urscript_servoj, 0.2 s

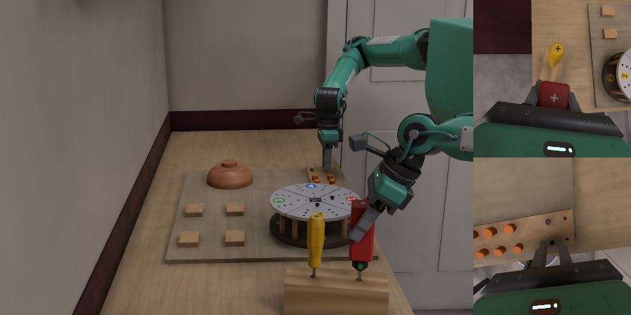R joints 66 73 -91 134 -113 77 -113, 373 -311 42, 1 1 -100, -6 -100 -1, 23. L joints 118 92 -124 132 71 -60 30, 476 402 176, 48 -12 -87, -25 -97 -1, 42. Torso joints 693. Base. Camera 743 1322 635, -5 -95 -32, -100 6 -2
servoj([1.1471, 1.2754, -1.5915, 2.3435, -1.9691, 1.3484, -1.9693]) # right
rq_move(202) # right
servoj([2.0604, 1.6002, -2.1634, 2.2970, 1.2329, -1.0443, 0.5222]) # left
rq_move(158) # left
set_torso([0.693])
set_base([0.000, 0.000, 0.0000])

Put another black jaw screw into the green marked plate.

servoj([1.1359, 1.2699, -1.5966, 2.3383, -1.9853, 1.3412, -1.9638]) # right
servoj([2.0614, 1.6025, -2.1625, 2.2971, 1.2387, -1.0431, 0.5200]) # left
rq_move(182) # left
